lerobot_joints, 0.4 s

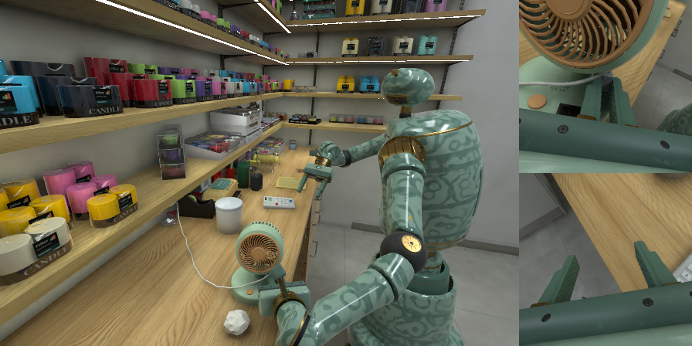R joints 74 3 -73 109 -149 75 -9, 413 197 118, 9 76 -64, 99 -12 1, 70. L joints -11 59 37 49 -85 123 -149, 345 608 44, 64 -73 -25, -75 -66 0, 11. Torso joints 182. Camera 102 1086 526, 49 -80 -34, -85 -52 1
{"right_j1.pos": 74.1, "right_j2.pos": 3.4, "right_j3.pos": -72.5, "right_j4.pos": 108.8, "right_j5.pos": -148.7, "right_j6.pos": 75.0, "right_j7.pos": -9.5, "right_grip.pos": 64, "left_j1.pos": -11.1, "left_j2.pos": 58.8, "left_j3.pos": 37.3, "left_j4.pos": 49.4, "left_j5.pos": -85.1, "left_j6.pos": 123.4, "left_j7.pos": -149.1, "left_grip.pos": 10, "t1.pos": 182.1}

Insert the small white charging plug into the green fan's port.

{"right_j1.pos": 74.2, "right_j2.pos": 3.3, "right_j3.pos": -72.5, "right_j4.pos": 108.6, "right_j5.pos": -148.7, "right_j6.pos": 75.1, "right_j7.pos": -9.5, "right_grip.pos": 64, "left_j1.pos": -10.5, "left_j2.pos": 58.9, "left_j3.pos": 36.4, "left_j4.pos": 48.7, "left_j5.pos": -85.6, "left_j6.pos": 122.8, "left_j7.pos": -149.2, "left_grip.pos": 0, "t1.pos": 181.7}
